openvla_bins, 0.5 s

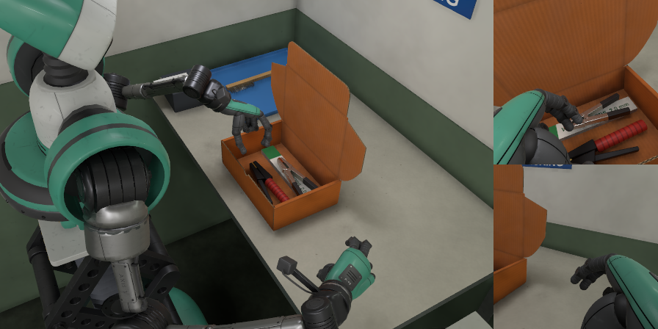R 183 192 992, -2 9 100, 75 -65 8, 66, tips 15 6 124, 24 87 126, 6 88 125, -10 40 66, -22 39 60. L 19 -50 1259, 20 91 37, -88 33 -34, 48, tips 15 -15 125, 24 -79 126, 6 -77 125, -10 -40 66, -21 -39 59. Base. Camera 957, -1 -73 -68

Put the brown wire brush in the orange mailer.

128 128 128 128 128 128 177 128 128 128 128 128 128 128 128 128 128 128 128 128 128 128 128 128 128 128 128 128 191 128 147 126 122 110 126 129 152 91 128 128 128 128 128 128 128 128 128
